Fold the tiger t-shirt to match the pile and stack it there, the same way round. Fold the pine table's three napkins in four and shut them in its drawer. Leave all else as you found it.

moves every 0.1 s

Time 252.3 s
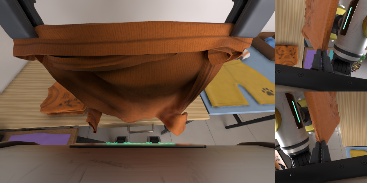C557 R528514279494593463500537593004e598485284 L473514279505593463501463407004e404478275 E500558

R500515505502500500500 L500515505502500500500
R500517508502500500500e502504501 L500517508503500500500
R500516511503500500500 L500516511503500500500
R500512513504500500500 L500513513504500500500
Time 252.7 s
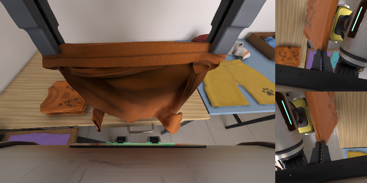C557 R528521282495594466500534594004e599487285 L473521282505594466501466406004e403480277 E500558

R500511517504500500500 L500511517504500500500e501501503
R500510520504500500500 L499510520504500500500e502501504
R500511522504500500500 L499511522504500500500e502503506
R499513524504500500500 L500513524504500500500e503504508
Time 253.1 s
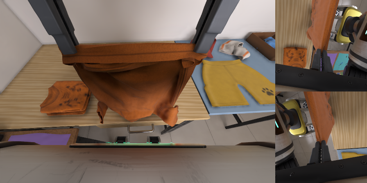C557 R528526290494596472500528596004e599489287 L473526290505596472500472404004e403481279 E500558

R499516526503500500500 L500516526503500500500e504505510
R500519527502500500500 L500519527503500500500
R500524529502500500500 L500524529
R500528532503500500500 L500528532502500500500
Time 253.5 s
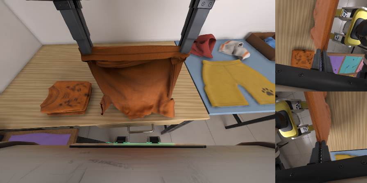C557 R527535302494597475499525597004e597493291 L473535302506597476501475403004e405484284 E500558

R500532534 L500532534502500500500
R499534536502500500500e493514512 L500534536503500500500e508512516
R499537537503500500500e492514512 L499536537503500500500e510513516
R500538538503500500500e491517513 L499538538503500500500e511516518
